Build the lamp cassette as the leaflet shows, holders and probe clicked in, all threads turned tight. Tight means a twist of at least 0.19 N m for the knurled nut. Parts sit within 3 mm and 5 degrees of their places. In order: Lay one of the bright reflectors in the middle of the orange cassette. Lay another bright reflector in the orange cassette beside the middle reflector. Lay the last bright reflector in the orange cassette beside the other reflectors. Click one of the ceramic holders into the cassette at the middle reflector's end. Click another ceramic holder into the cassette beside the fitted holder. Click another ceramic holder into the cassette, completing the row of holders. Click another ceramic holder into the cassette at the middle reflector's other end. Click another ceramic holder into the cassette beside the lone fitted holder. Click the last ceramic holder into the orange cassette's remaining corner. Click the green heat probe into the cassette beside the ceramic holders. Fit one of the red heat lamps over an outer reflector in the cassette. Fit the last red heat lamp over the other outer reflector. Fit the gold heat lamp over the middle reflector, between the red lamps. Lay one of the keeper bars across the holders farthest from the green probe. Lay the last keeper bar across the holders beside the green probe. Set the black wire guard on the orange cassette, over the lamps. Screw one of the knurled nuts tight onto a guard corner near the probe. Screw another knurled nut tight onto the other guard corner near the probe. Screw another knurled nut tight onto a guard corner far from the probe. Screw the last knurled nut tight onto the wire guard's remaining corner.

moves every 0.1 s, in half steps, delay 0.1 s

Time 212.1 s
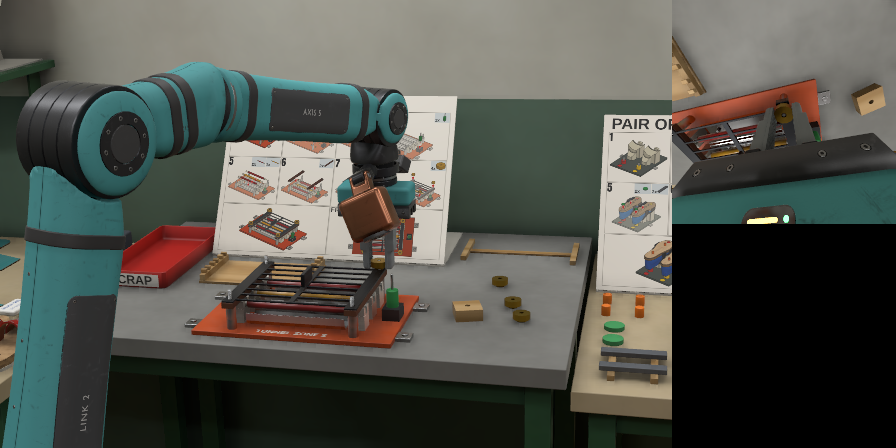C516 R509635649500600500594500466023

R500496500500506500511
hold
hold
hold
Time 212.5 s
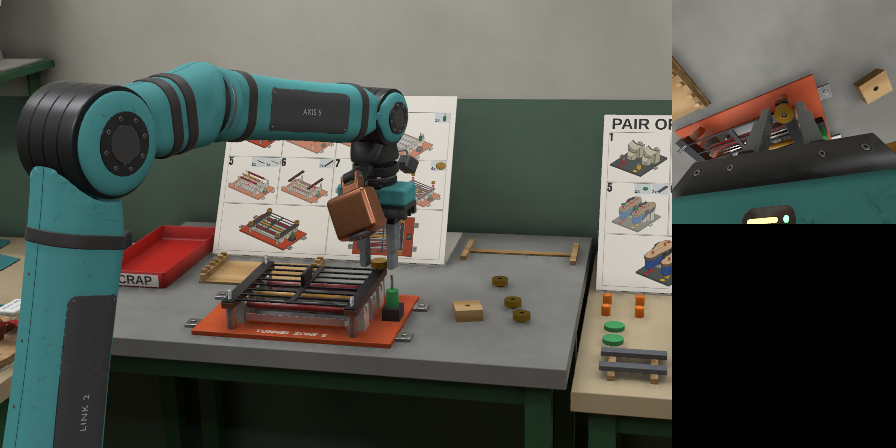C516 R509634649500600500591500458034

hold
hold
R498498499500486500500
R498500499500464500500
R498500499500426500500
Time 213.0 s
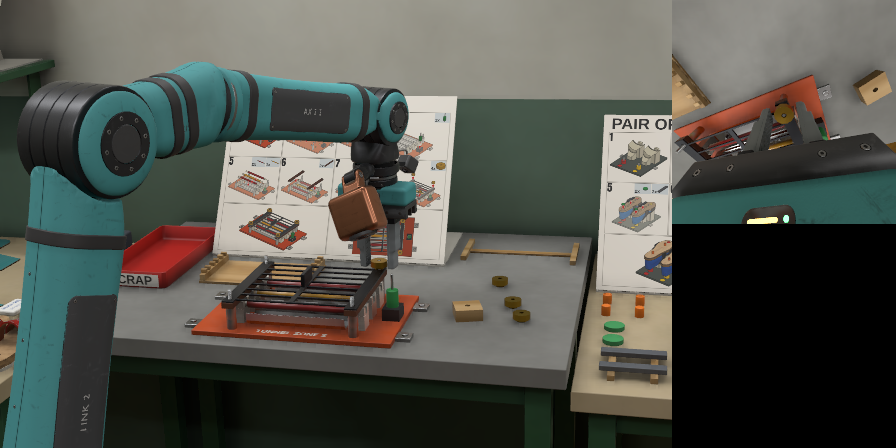C516 R509634649500600500593500463034

R499498497500392500500
R499498497500366500500
R499496497500354500500
R498498499500350500500
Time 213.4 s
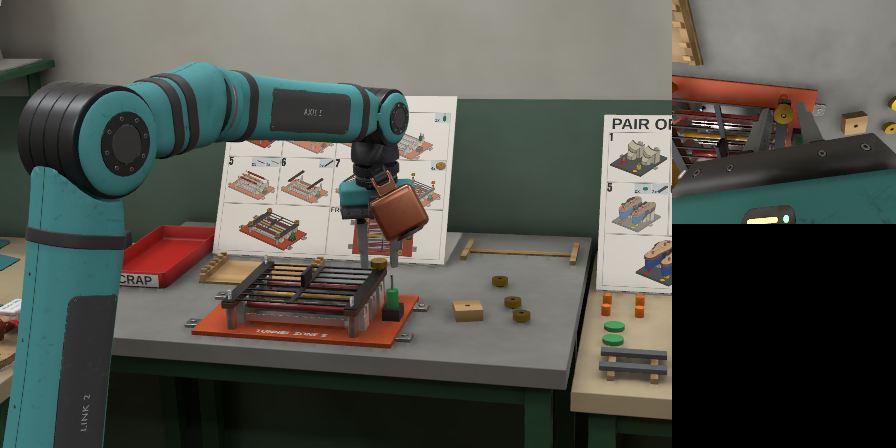C516 R509635649500600500599500517034

R498498499500350500500
R498498499500350500500
R498498499503350499500
R498496499503350499500
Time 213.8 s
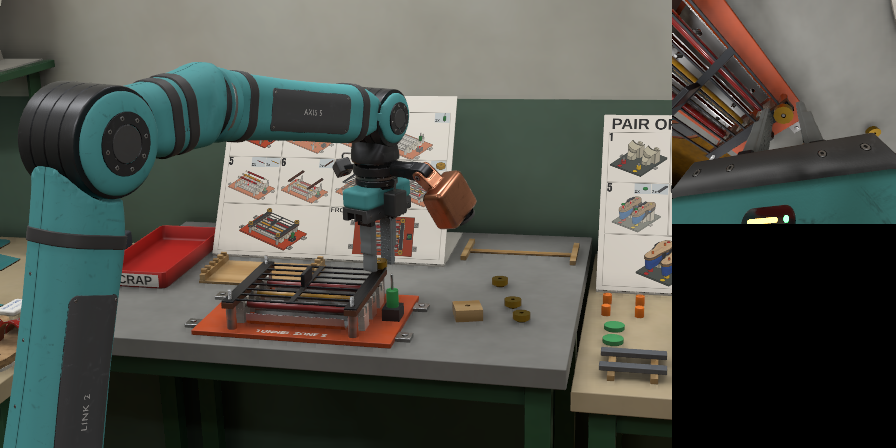C516 R509635649500600499546501589034

R499496497503350499500
R499496497500350500500
R499498497500350500500
R498498499500350500500
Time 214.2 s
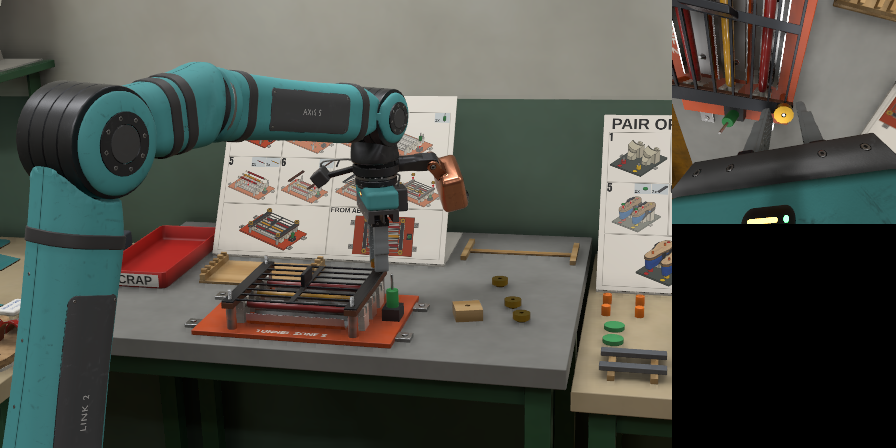C516 R509635649500600500476500597034

R498498499500350500500
R498498499500350500500
R499498497500350500500
R499498497500350500500
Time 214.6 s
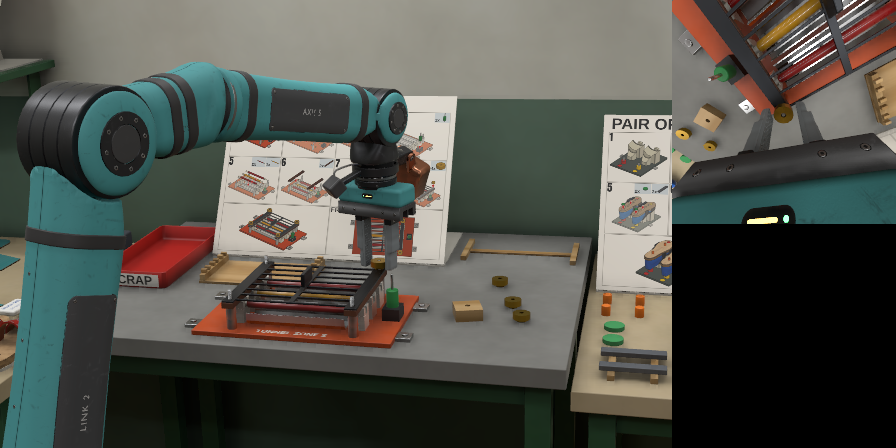C516 R509635649500600499408501539034

R499496497500350500500
R498496499500352500500
R498496499499352502500
R498498499499350502500
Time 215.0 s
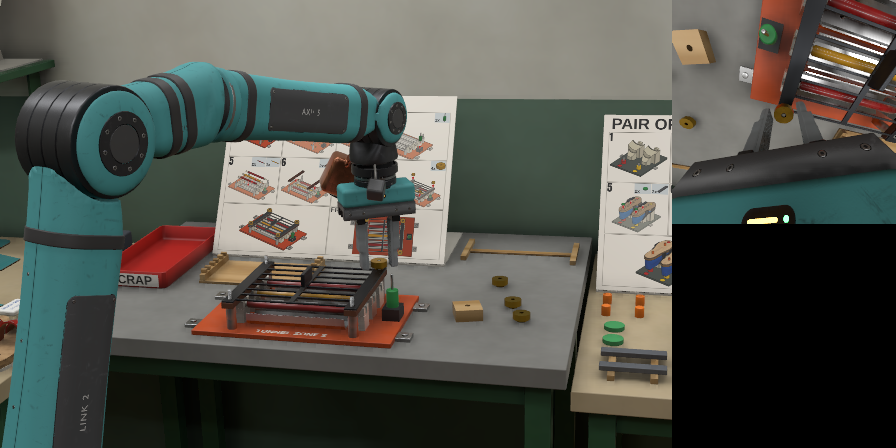C516 R509635649501600500409501459034

R501498498499350502500
R501498498499350502500
R501498498500350500500
R498498499500350500500
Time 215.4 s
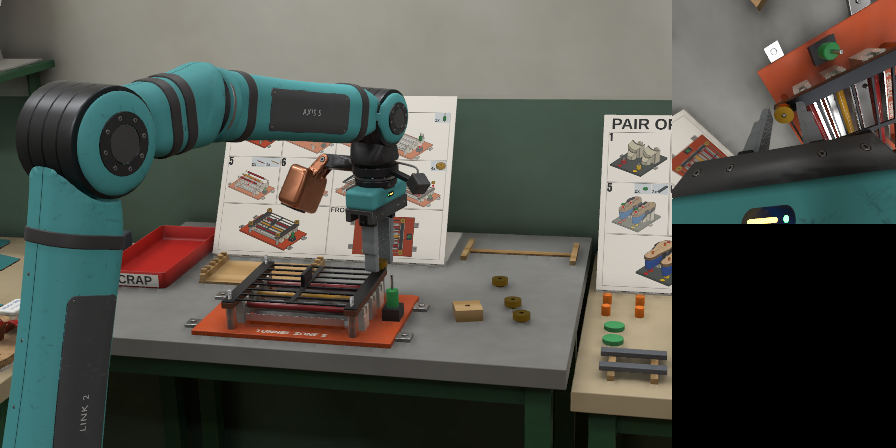C516 R509635649500600500468500405034

R498498499500358500500
R498498499498396499500
R498498499498440499500
hold
